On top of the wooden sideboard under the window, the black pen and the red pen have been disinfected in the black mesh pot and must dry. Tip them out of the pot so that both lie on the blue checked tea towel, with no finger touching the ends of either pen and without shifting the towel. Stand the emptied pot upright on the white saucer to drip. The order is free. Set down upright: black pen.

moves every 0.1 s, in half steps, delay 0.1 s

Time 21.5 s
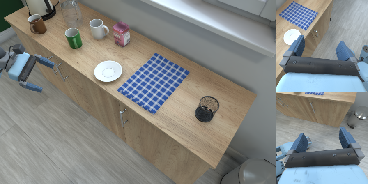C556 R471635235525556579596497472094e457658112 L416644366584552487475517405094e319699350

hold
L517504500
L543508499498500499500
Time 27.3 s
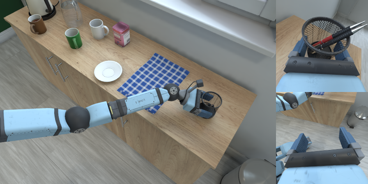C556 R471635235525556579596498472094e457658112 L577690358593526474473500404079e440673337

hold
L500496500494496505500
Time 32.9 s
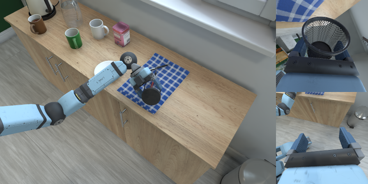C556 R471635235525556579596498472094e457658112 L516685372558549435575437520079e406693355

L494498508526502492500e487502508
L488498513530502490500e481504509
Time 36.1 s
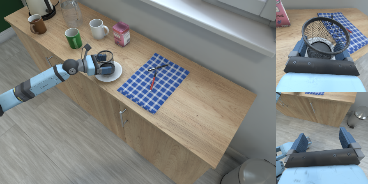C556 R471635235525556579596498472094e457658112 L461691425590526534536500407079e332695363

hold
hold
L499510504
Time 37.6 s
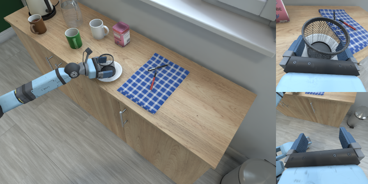C556 R471635235525556579596498472094e457658112 L461697426590526535536500407094e332696362

L441480476500502500500
L430468474
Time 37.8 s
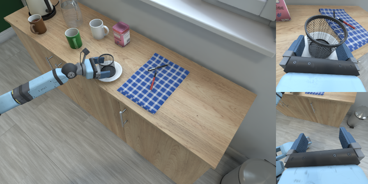C556 R471635235525556579596498472094e457658112 L457696424590526535536500407094e328696360

L429458472
L435448474e437482478
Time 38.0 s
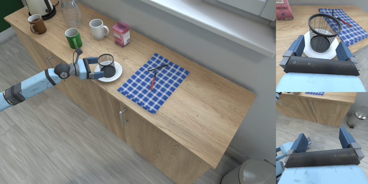C556 R471635235525556579596498472094e457658112 L449692421590526535536500407094e320694358

L444442479e448480487
L457442484e462482492
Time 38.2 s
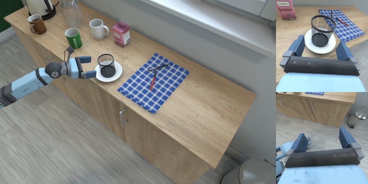C556 R471635235525556579596498472094e457658112 L441687418590526535536500407094e313692355

L473452490e478486496
L485466494e488490499
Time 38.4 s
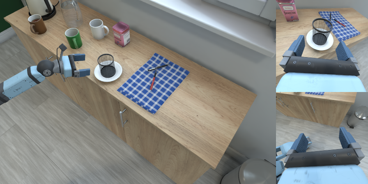C556 R471635235525556579596498472094e457658112 L436680416590526535536500407094e309690354

L492484497e494496501
Le499500502
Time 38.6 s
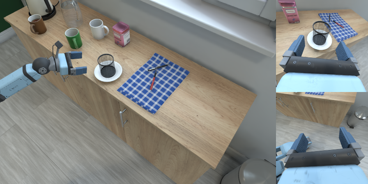C556 R471635235525556579596498472094e457658112 L434676415590526534536500407094e307689354

hold
hold
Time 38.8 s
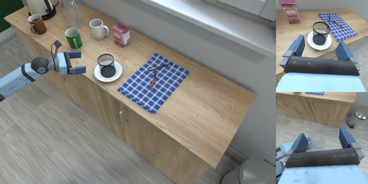C556 R471635235525556579596498472094e457658112 L434676415590526534536500407094e307689354

hold
hold
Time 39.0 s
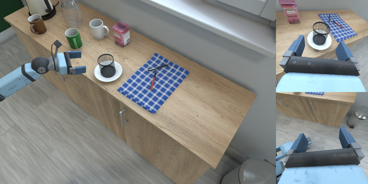C556 R471635235525556579596498472094e457658112 L434676415590526534536500407094e307689354

hold
hold
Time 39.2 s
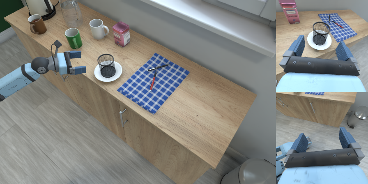C556 R471635235525556579596498472094e457658112 L434676415590526534536500407094e307689354

hold
hold
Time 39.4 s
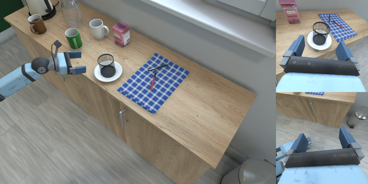C556 R471635235525556579596498472094e457658112 L434676415590526534536500407094e307689354

hold
hold
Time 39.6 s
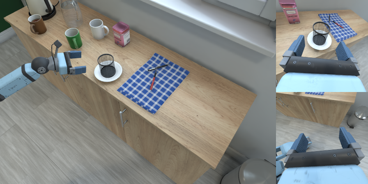C556 R471635235525556579596498472094e457658112 L434676415590526534536500407094e307689354

done
